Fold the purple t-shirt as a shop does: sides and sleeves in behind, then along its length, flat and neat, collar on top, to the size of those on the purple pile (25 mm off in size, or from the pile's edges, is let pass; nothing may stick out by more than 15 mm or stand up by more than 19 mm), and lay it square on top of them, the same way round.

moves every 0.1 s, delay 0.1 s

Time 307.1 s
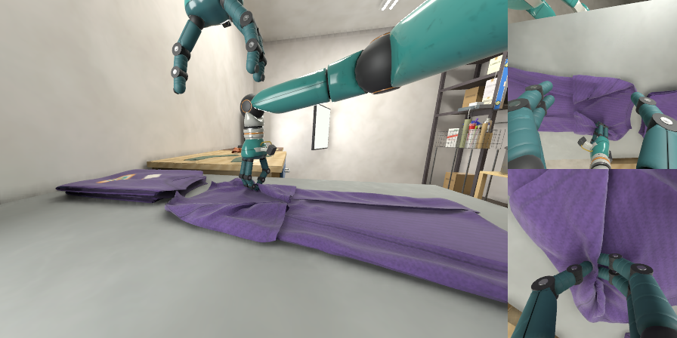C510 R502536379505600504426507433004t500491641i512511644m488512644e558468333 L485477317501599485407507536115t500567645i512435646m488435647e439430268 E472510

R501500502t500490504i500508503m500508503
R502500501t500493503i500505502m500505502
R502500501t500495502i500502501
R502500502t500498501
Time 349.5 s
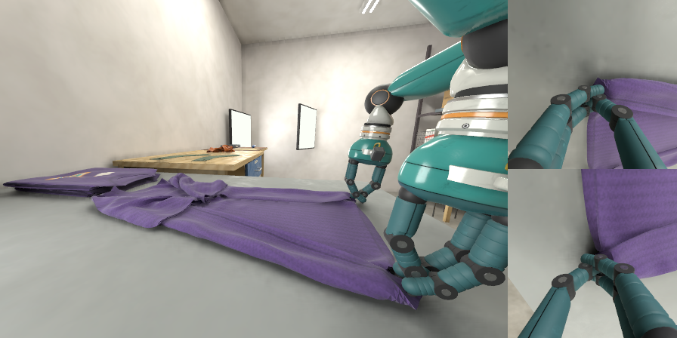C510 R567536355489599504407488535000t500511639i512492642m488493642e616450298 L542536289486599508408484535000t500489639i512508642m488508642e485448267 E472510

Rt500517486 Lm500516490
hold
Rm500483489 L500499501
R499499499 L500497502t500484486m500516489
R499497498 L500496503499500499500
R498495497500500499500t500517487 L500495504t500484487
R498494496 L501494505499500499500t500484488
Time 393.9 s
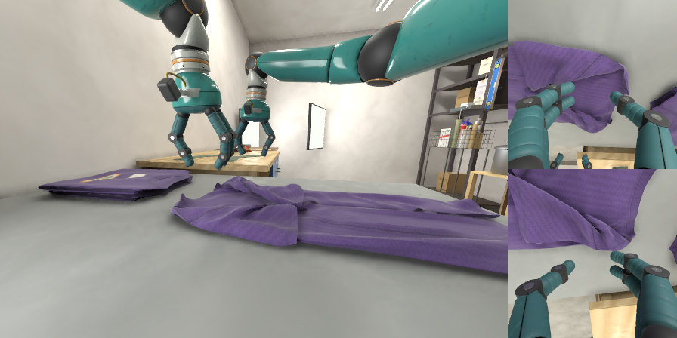C510 R496508384493600506403492522051t500465646i512534647m488534646e556465333 L472509333505599514403502523051t500535646i512466647m488466647e423440268 E472510

R489499504 L487499504
R493499502501500500500 L492499502
hold
R499500501
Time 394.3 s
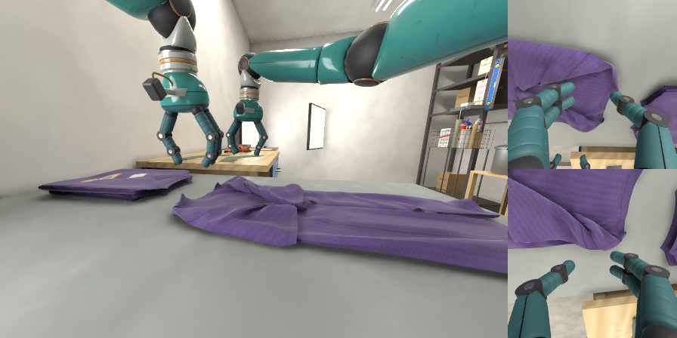C510 R493508385493600507403492522051t500465646i512534647m488534646e553464333 L468509334503599514402500522051t500535646i512466647m488466647e422440267 E472510

hold
hold
R499500500500501500500i500499500m500499500 L499501501t500499500i500501500m500501500
R498500501500502500500 L497502502499501500500
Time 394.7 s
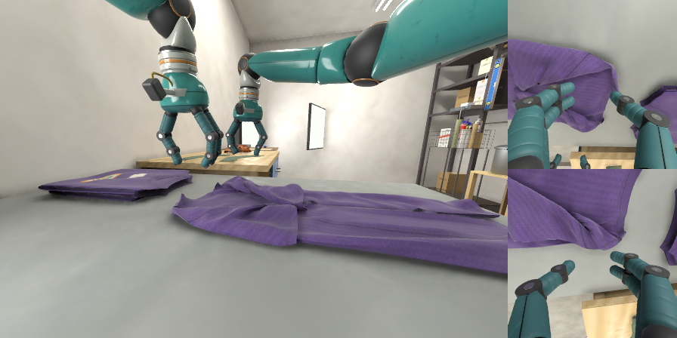C510 R493508385493600507403491523051t500465646i512534647m488533646e552464333 L468509334503599514402500522051t500535646i512467647m488466647e422440267 E472510

R495500502500504500500 L494504502499502500500
R493501503500507501500 L492505503500503500500
R491503503499510501500 L488507504500504501500
R490504504499512500500 L487509505499504501500
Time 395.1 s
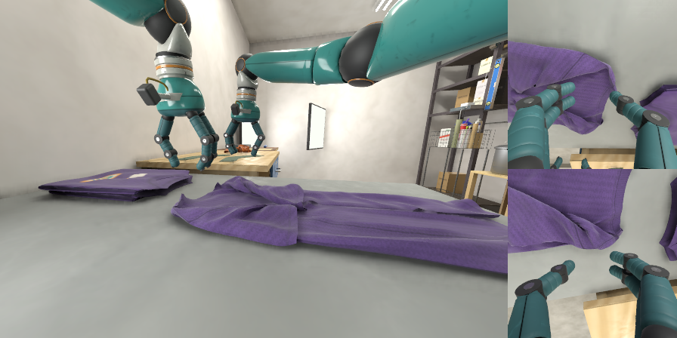C510 R491508386493599507405491530051t500465646i512533647m488533646e550465333 L466511335504599513403500526050t500534646i512467647m488467647e421441268 E472510

R489506505499513500500e484498498 L487512505499505500500
R489508505500514501500 L487513505499505500500
R490511504500515501500 L487513504499505500500
R491514503499515500500 L489515504499506501500
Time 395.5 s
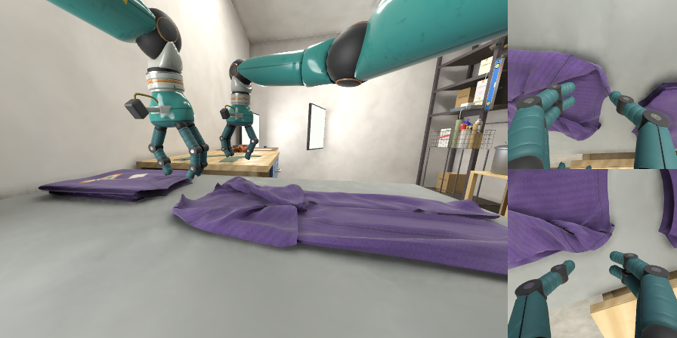C510 R485512388493600507415491551051t500465646i512533647m488533646e542466332 L459517337504599511406500533050t500534646i512467647m488467647e419447268 E472510

R493514504499514500500 L491514504499506501500
R493515503500514501500 L492515503499505500500
R494516502500514501500 L493515502499505500500
R495516502499514501500 L495516502499505501500
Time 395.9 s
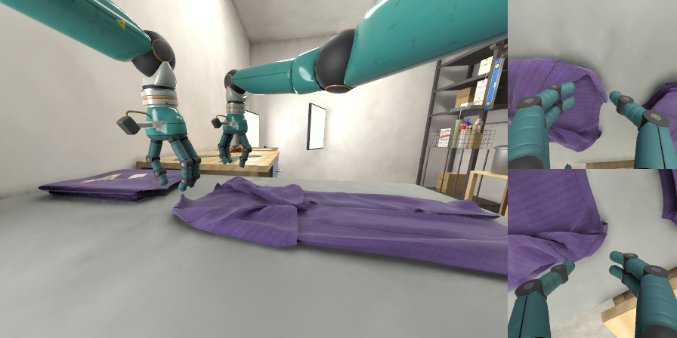C510 R483518389494600507426491566051t500465646i512533647m488533646e539468332 L456522339504599509408500540050t500534646i512467647m488467647e418450269 E472510

R497517502499514500500 L497516502499505501500
R498518501500513500500 L498517501499505500500
R499520500500510500500 L500518500
R499521499500505501500 L500517500
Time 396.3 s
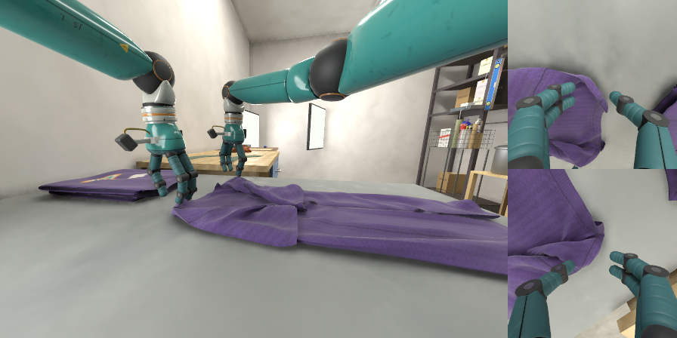C510 R482525390495600507440491580051t500465646i512533647m488533646e536471331 L455529339504600507412500547050t500534646i512467647m488467647e418455270 E472510

R500520500500502501500 L500515500
R501517500 L500512500
R500512500 L500508500
R500508500t500501500 L500505499t500499500m500501500
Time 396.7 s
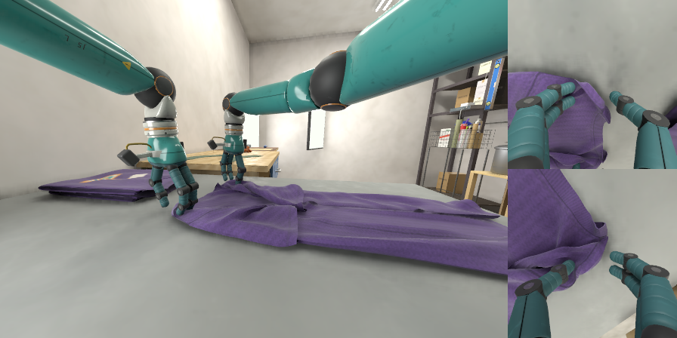C510 R481534390495600507443491582051t500465646i512533647m488533646e536477331 L455536339504600507412500547050t500534646i512467647m488467647e418459271 E472510

R500503499t500505499i500496499m500497499 L501502499t500495499i500504499m500504499
R501501499t500504500i500497500m500497500 Lt500497500i500503500m500504500
R502500499t500506499i500495500m500495500 L502500499t500494499i500505499m500505499
R502501498t500514496i500489498m500489498 L502500499t500487497i500510498m500510498
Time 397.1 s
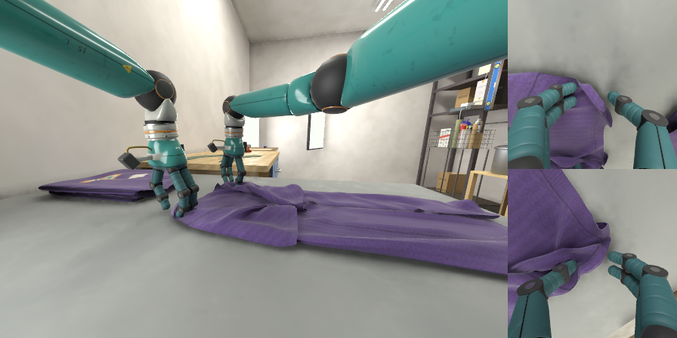C510 R482535389495600507443491581045t500469645i512531646m488531646e537477331 L455536339504600507412500547044t500531645i512470646m488470647e418459271 E472510

Rt500502500i500499500m500499500 L502500499t500498500i500501500m500502500
R501500498t500510498i500492499m500492499 L502500499t500492498i500506499m500507499
R501500498t500517495i500486497m500487497 L502500499t500503502i500500501m500499501
R501500498t500522492i500482495m500483495 L502500499t500497500i500502500m500502500
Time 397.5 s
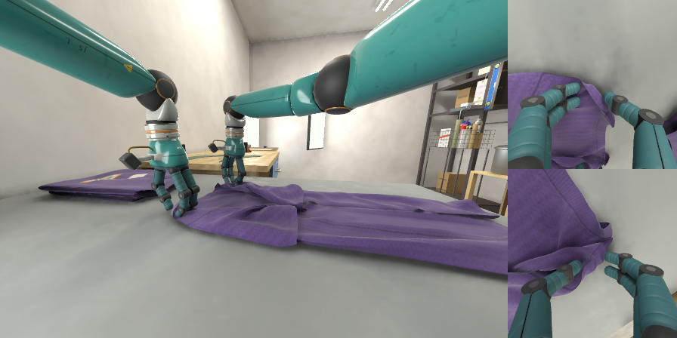C510 R482535389495600508443491581029t500478644i512524646m488524645e538477332 L456536338504600507412500547030t500523644i512475645m488476646e419459271 E472510

R501500498t500516494i500486496m500486496 L502500499t500490498i500508499m500508499
R502500498t500506499m500493499 L502500499t500480493i500515496m500515496
Rt500497502i500500501m500500501 L502500499t500477490i500519494m500519494
R501500498t500490505i500505503m500505503 L502500499t500484494i500514496
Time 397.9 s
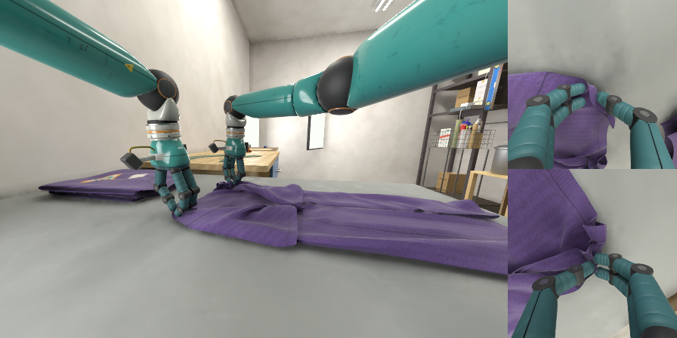C510 R483535388495600507443491581000t500494639i512510643m488511643e540478332 L457536338504600507412500547001t500507639i512488643m488489643e419459271 E472510

Rt500486506i500509504m500508504 L502500499t500495500i500506499m500506499
R501501498t500489505i500507503m500506503 L502500499t500502503i500501501m500501501
R501501498 L502500499t500505504i500497502m500499502
R502500498t500500501i500499500m500499500 L502500499t500510505i500494504m500495503
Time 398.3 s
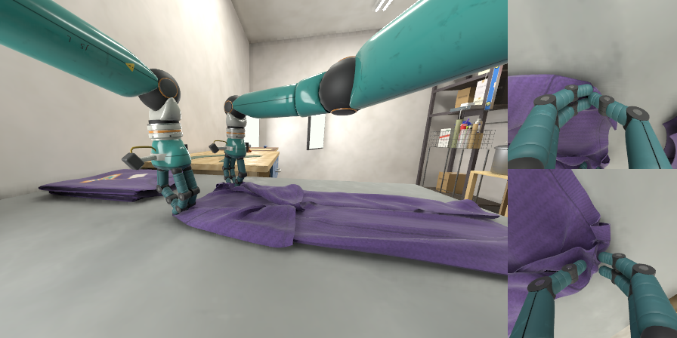C510 R483535387495600507443491581019t500481645i512518646m488517646e542478332 L458536337504600507412500547000t500504640i512492643m488492643e419459271 E472510

R502500498t500506498i500495499m500495499 L502500499t500512505i500492504m500493503
Rt500515494i500488496m500488496 L502500499t500508504
R501500498t500524488i500481492m500481492 L502500499i500498501m500498501
R501500498t500525486i500479490m500479490e502496501 L502500498t500497499i500502499m500502500
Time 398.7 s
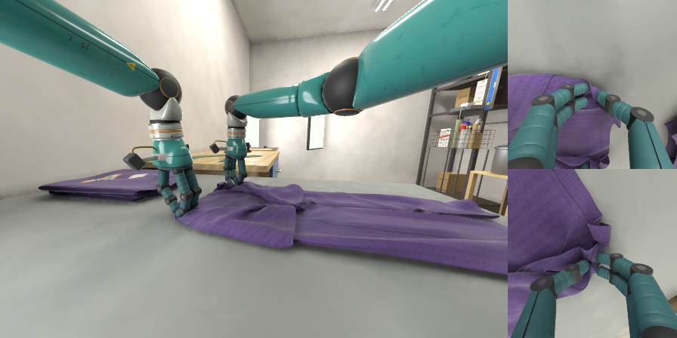C510 R484535386495600508443491581000t500492641i512509644m488509644e543478332 L459536337504600507412500547012t500515645i512485646m488486646e419458271 E472510

R502501498t500522487i500481491m500481491 L503500498t500486494i500511496m500510497
R502500497t500522487 L503500499t500475486i500520491m500519491
Ri500481491m500480490 L502501499t500472483i500523489m500523489
Rt500522486 Li500519490
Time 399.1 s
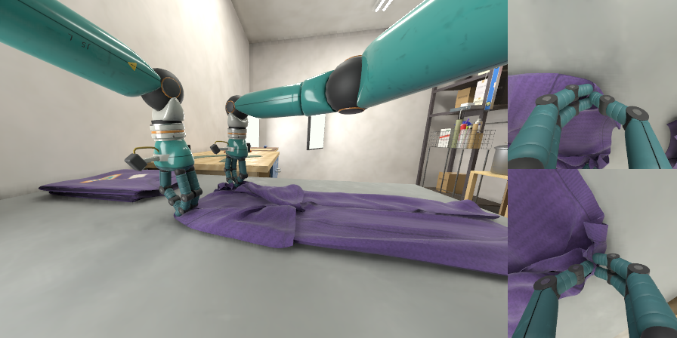C510 R485535385495600508443491581000t500493641i512508644m488509644e545477333 L460537336504600507412500547000t500501639i512493643m488496642e419458271 E472510

Lt500482489i500519491
Rm500480490
Lt500482488i500520490m500513493
Lt500482488i500520490m500514493
Lt500482488i500520489
Lm500515492
Lt500481488i500521489
hold
R500499500500499500500 L500499500
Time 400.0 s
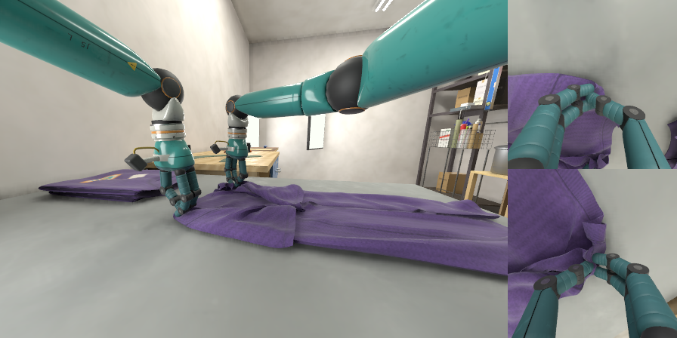C510 R485535385495600507443491581000t500493641i512508644m488509644e545477333 L460536336504600507412500547000t500499640i512494645m488499642e419458271 E472510

R499497501500498500500 L500497500t500481487i500522488m500516491
R497494502501495500500 L500494500
R496492502503493500500 L500493500m500517491
R495492502503492501500t500522487i500482491 L500492500500499500500t500481487
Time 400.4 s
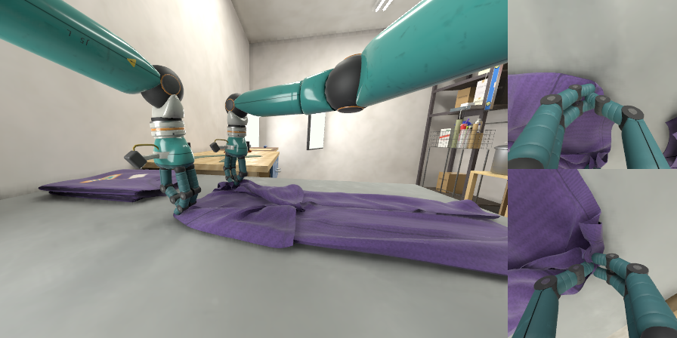C510 R484534385494600508439490578000t500494641i512507643m488508644e544477332 L460535336504600507412500547000t500498640i512496645m488499643e419458271 E472510

R495492503503491501500 L500492500500498500500
R494493503503489500500m500480490 L500492499500496500500
R493493503504488500500t500522486i500481490 L500493498500495500500t500480486i500522487m500517490
R493494503504489500500 L499493497500496500500
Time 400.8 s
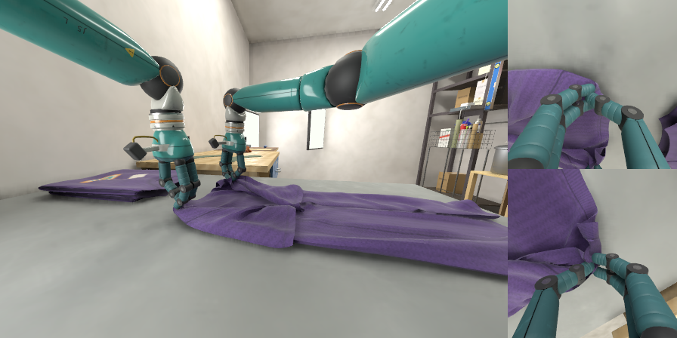C510 R481530387492599512428486568000t500494641i512507644m488508644e544475333 L460531336504600508410500543000t500498640i512496645m488500643e419455270 E472510

R494495503503489500500 L499494496500496500500
R494496503503489500500 L500494495500495500500
R494496504503489500500 L500495495500495500500
R494497503503490500500 L499496495500496500500
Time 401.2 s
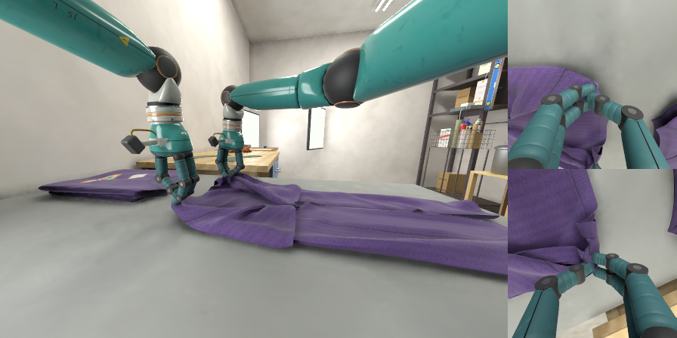C510 R478528388490598516417483553000t500494641i512507644m488508644e543474332 L459529334503600508407500536000t500498640i512496645m488500643e417452269 E472510

R495499502503491500500m500480490 L499498495500497500500
R496500502502494500500 L499499496500498500500
R498500502501496500500 L499499498500498500500
Rt500523486
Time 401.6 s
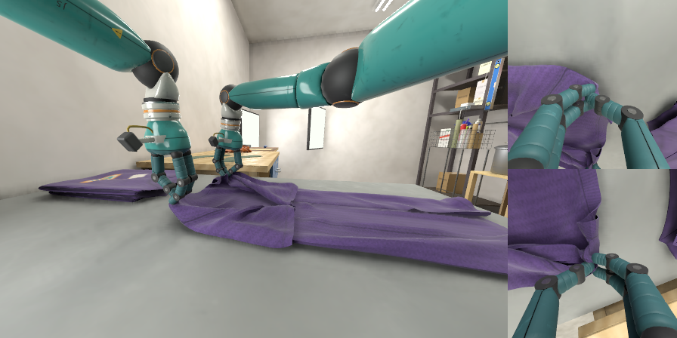C510 R477528389488598518412481544000t500494641i512507644m488507644e542474332 L459528332503600508405500532000t500498640i512496645m488500643e416451268 E472510

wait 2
Rm500479489
Ri500480490
hold
L500501500
Rt500523485 L500502499
L500505499
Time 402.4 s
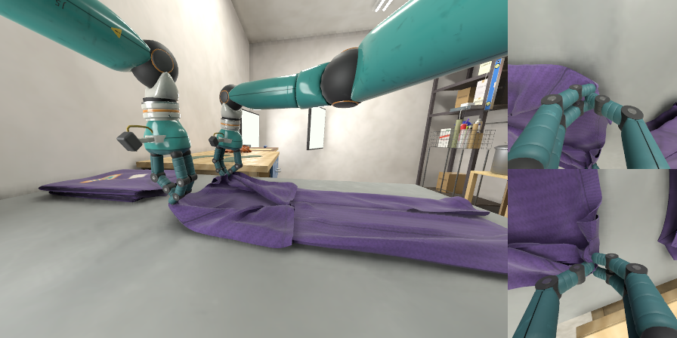C510 R477528389488598518412481543000t500494642i512507644m488507644e542474332 L459528332503600508405500532000t500498640i512496645m488500643e416451268 E472510

L499507499
L499509499
L499509498
L499509498
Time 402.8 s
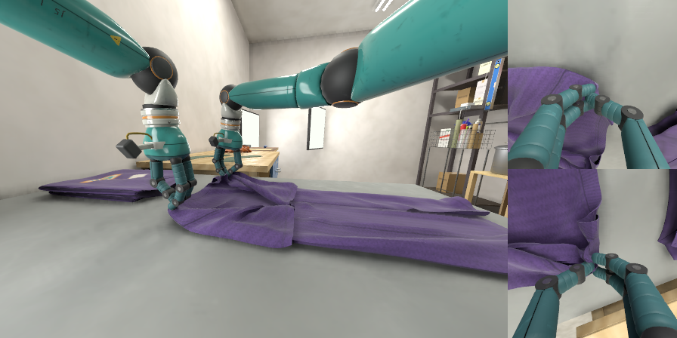C510 R477528389488598518412481543000t500494642i512507644m488507644e542474332 L459531332503600508405500532000t500498640i512496645m488500643e416452268 E472510

L499509498
L499508499
L500506499
L499503500t500483488i500519489m500514491
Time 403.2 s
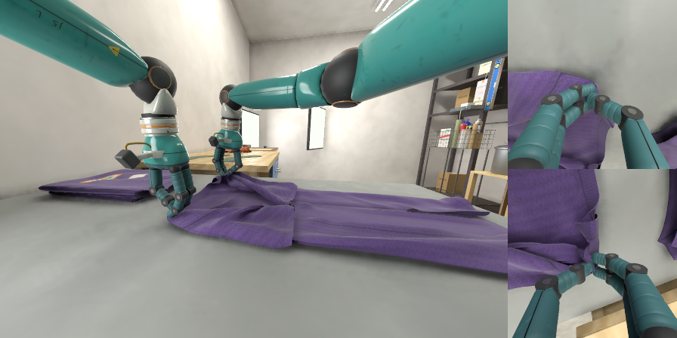C510 R477528389488598518412481543000t500494642i512507644m488507644e542474332 L458535331503600508405500532000t500498640i512496645m488500643e415454269 E472510

L497502501t500495497i500508496m500504498
L495501502t500512504i500493501m500489503
R499500500 L495500501t500519505i500487502m500483504
L496499501t500520506i500486503
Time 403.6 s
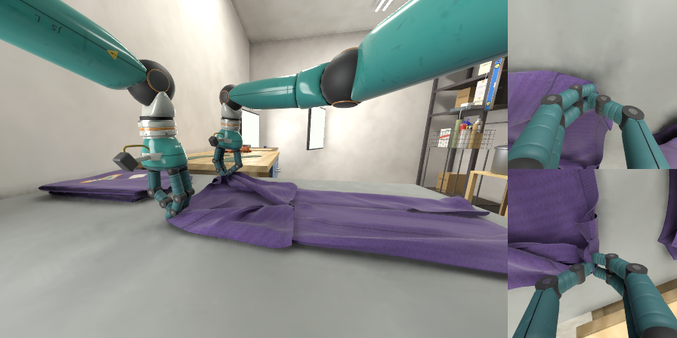C510 R477528389488598518412481543000t500494642i512507644m488507644e542474332 L457535332503600508405500532000t500500640i512495645m488498643e415455269 E472510

L497499501t500518504i500487501m500485502
L497500501t500507501i500494500
L497500501t500506500i500494500m500493500
L497500501t500506500i500494500m500493500
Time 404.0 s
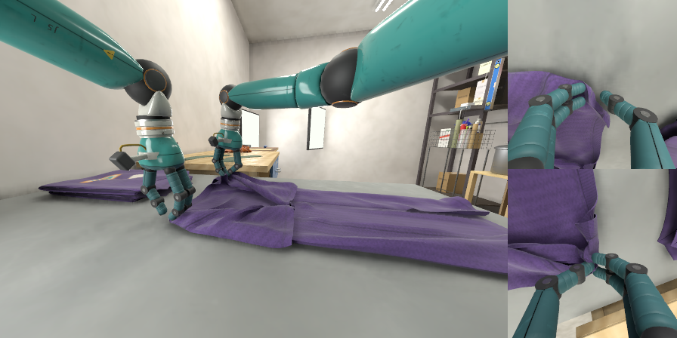C510 R476528389488598518412481543000t500494642i512507644m488507644e542474332 L455535332503600508405500532021t500520646i512481646m488482646e414455268 E472510

L498499501i500494500
L497499501t500506500i500493500m500494500
L497499501
L497500501t500506500i500494500m500494500
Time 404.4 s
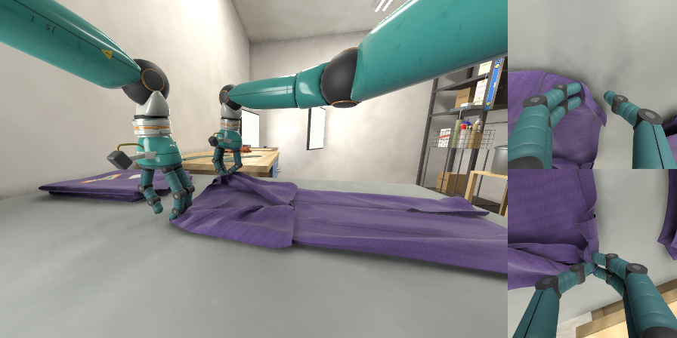C510 R476528389488598518412481543000t500494642i512507644m488507644e542474332 L454535332503600508405500532035t500527646i512474647m488475646e414455268 E472510

L497500501t500504500
L497500501t500505500i500495500m500494500
L497499501
L498498501t500506500i500494500m500494500
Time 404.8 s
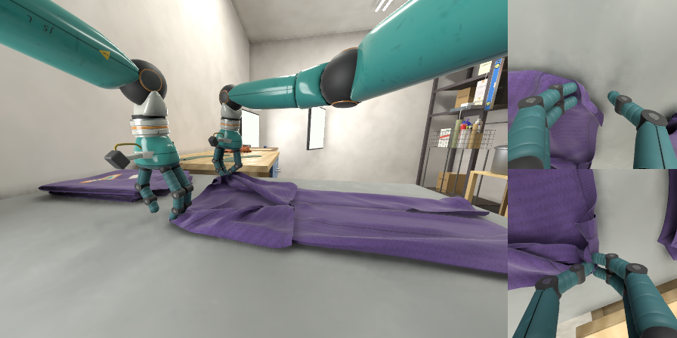C510 R476528389488598518412481543000t500494642i512507644m488507644e542474332 L453535333503600508405500532047t500533646i512469647m488469646e413455268 E472510

L499496501
L500493500
L500490500t500501500
L501490500
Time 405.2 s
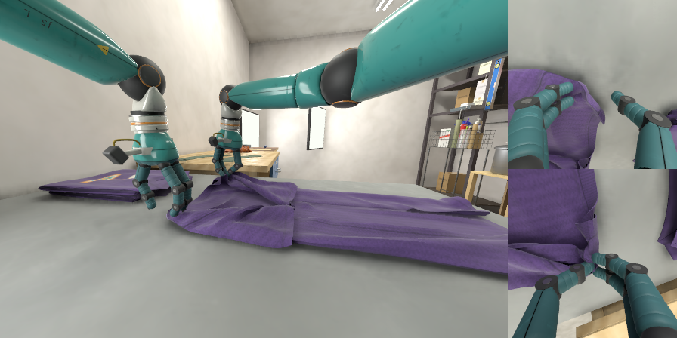C510 R476528389488598518412481543000t500494642i512507644m488507644e542474332 L453532333503600508405500532055t500537646i512464647m488465646e413454267 E472510

L503491500e504491500
L506492500e505493501
L507494500e505496502
L504498500
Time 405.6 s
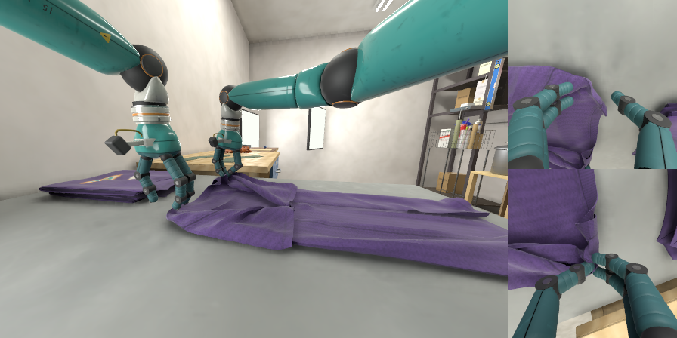C510 R476528389488598518412481543000t500494642i512507644m488507644e542474332 L454529333503600508405500532056t500537646i512464647m488464646e414452267 E472510

hold
hold
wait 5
L500502501499501500500
L500503502
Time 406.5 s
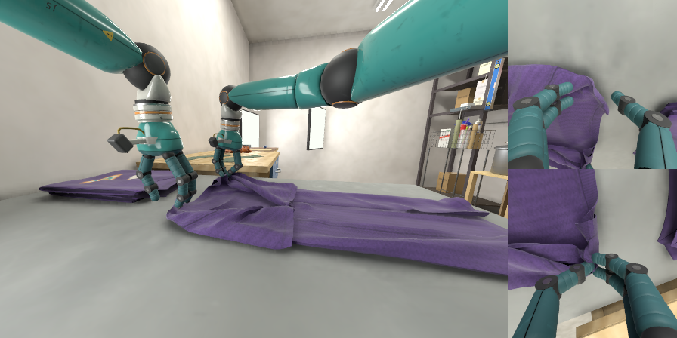C510 R476528389488598518412481543000t500494642i512507644m488507644e542474332 L455529333503600508405500532056t500537646i512464647m488464646e415452268 E472510

L500506504498502499500
L500508504497503498500
L500510504497504498500
L500511504497504499500
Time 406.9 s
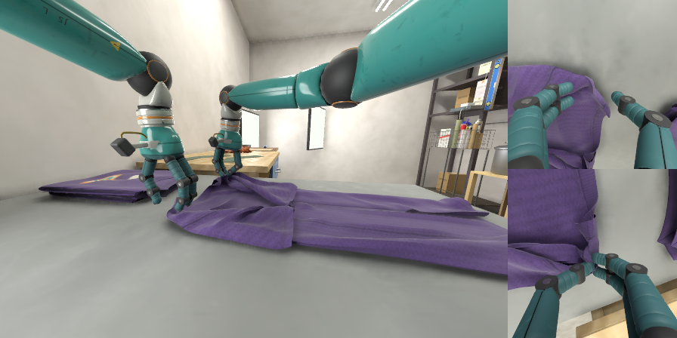C510 R476528389488598518412481543000t500494642i512507644m488507644e542474332 L455531334505600505406503535056t500537646i512464647m488464646e416454269 E472510

L499512502
L499511501498501500500
L500510500
L500508500t500499500
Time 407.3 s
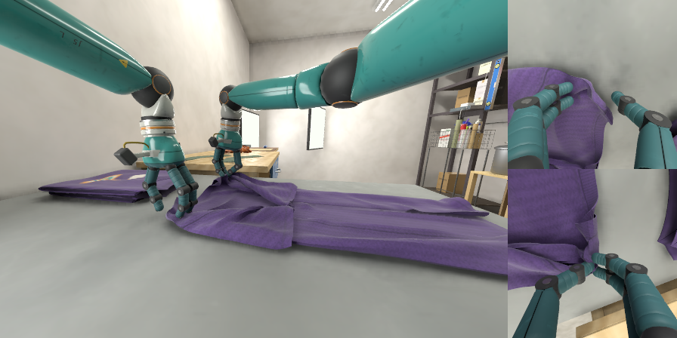C510 R476528389488598518412481543000t500494642i512507644m488507644e542474332 L455536335506600501408505539056t500537646i512464647m488464646e418460271 E472510

L501503500t500495499i500503500m500503500
Lt500496500
L502500499t500494499i500505500m500505500
L502501499t500486497i500512498m500511498
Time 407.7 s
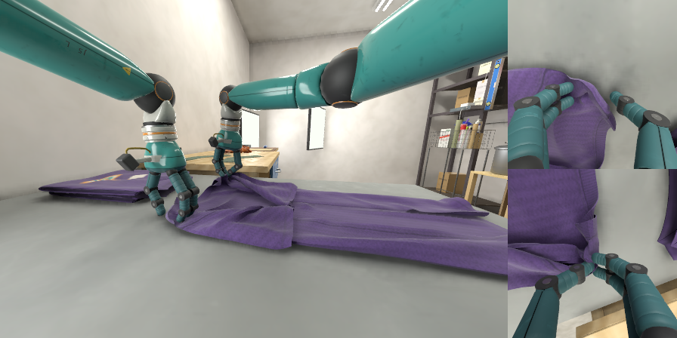C510 R476528389488598518412481543000t500494642i512507644m488507644e542474332 L455538335506600501408505538051t500534645i512465647m488466646e419460271 E472510

L502500499t500498500i500501500m500501500
L502500499t500492499i500507499m500507499
L502500499t500488497i500510498m500511498
L502500499t500484495i500513497m500513497
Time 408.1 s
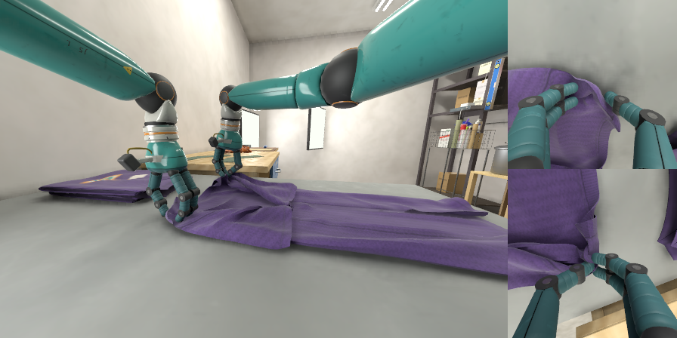C510 R476528389488598518412481543000t500494642i512507644m488507644e542474332 L456538335506600501408505539038t500527644i512471646m488471646e419460271 E472510

L502500499t500485495i500513497m500513497
L502500499t500493499i500507499m500507499
L502500499t500500502i500502501m500502501
L502500499t500503503
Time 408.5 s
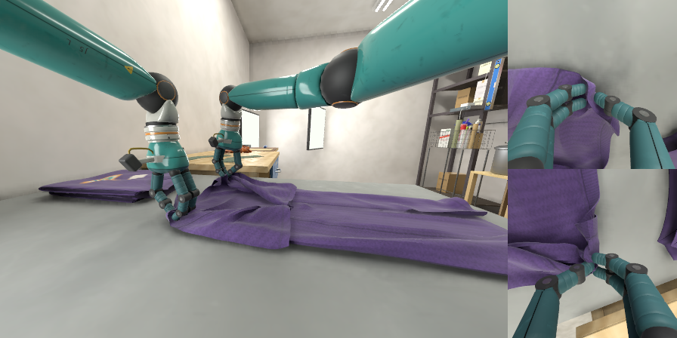C510 R476528389488598518412481543000t500494642i512507644m488507644e542474332 L457538334506600501408505538007t500510640i512485643m488485643e419459271 E472510

L503500499t500505503i500498502m500498502
Lt500507503i500497502m500497502
L502500499t500508503i500496502m500496502
L502500499t500504502
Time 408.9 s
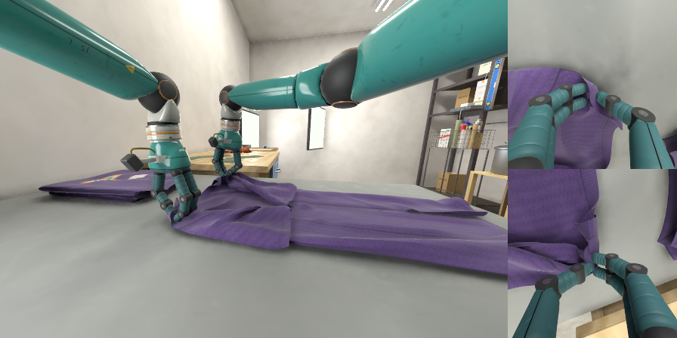C510 R476528389488598518412481543000t500494642i512507644m488507644e542474332 L458538334506600501408505539014t500515644i512483645m488484645e419459271 E472510

L502501499t500502501i500500501m500499501
L503501499t500497499i500502500m500501500
Lt500489496i500508498m500508498
L502500499t500480492i500515495m500514495
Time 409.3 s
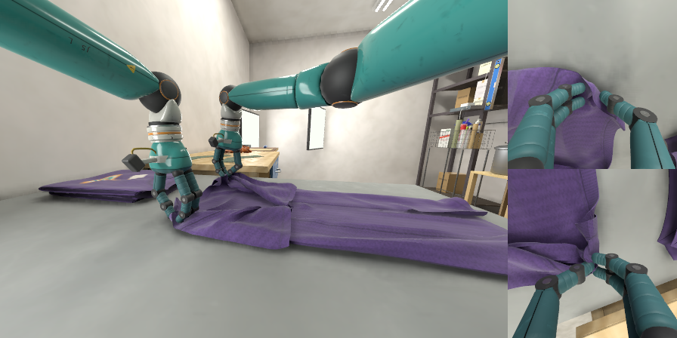C510 R476528389488598518412481543000t500494642i512507644m488507644e542474332 L459538333506600501408505538019t500519645i512482646m488482646e419459271 E472510

L502500499t500473485i500522490m500521490
L503500499t500477487i500520491m500520491
L503500499t500477486i500519491m500520491
L503500499
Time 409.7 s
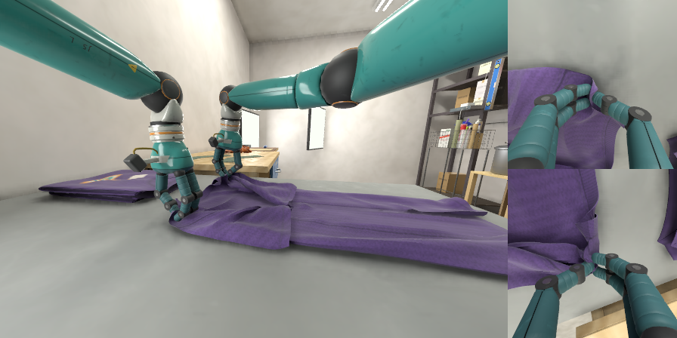C510 R476528389488598518412481543000t500494642i512507644m488507644e542474332 L460538333506600501408505538000t500507641i512491644m488489644e420459271 E472510

Lt500477486
Li500519491m500521491
Lm500521490
Li500519490
Lt500476485i500520490
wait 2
L500499500
L500497500501500500500
